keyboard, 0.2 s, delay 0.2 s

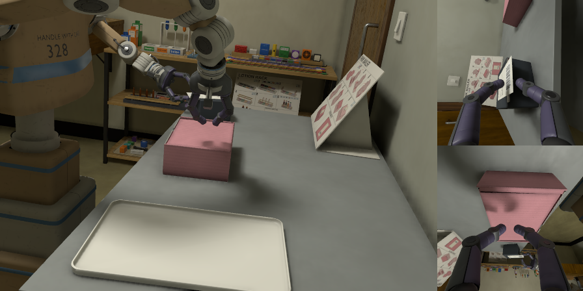R 7 299 1023, 4 87 49, -100 0 8, 13, tips 0 -15 146, 0 14 146. L -70 355 1525, 76 25 -60, -37 93 -8, 20, tips 0 18 146, 0 -18 146. Base. Camera 1212, 3 33 94, 100 -10 0

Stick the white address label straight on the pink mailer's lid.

L> x8 thumb 0 -5 0 index 0 4 0
